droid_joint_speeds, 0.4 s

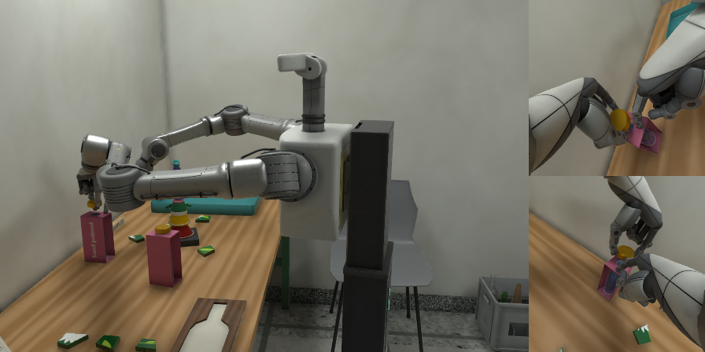R joints 86 49 -89 78 -80 38 -154, 708 -50 950, -15 25 -96, 92 40 -4, 0, tips 27 85 102, 31 119 131, 5 44 70, -11 40 64. L joints 79 31 -64 77 66 -62 28, 796 3 985, 0 0 -100, -82 58 0, 27, tips 14 -20 134, 17 -78 135, 7 -49 68, -11 -47 60. Torso joints 682. Base. Camera -230 1355 1494, 29 -92 -26, -95 -30 -1

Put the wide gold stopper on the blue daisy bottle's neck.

[0.00, 0.00, 0.00, 0.00, 0.00, 0.00, 0.00, 1.00, 0.000, 0.000, 0.000, -0.001, -0.003, 0.000, 0.000, 0.000, 0.000, 0.000, 0.000, 0.000, 0.06, -0.06, -0.04, -0.09, 0.05, -0.11, -0.05, 0.88, 0.000, 0.000, 0.000, 0.000, 0.000, 0.000, 0.000, 0.000, 0.000, 0.000, 0.000, 0.000, 0.000, 0.000, 0.000, 0.000]
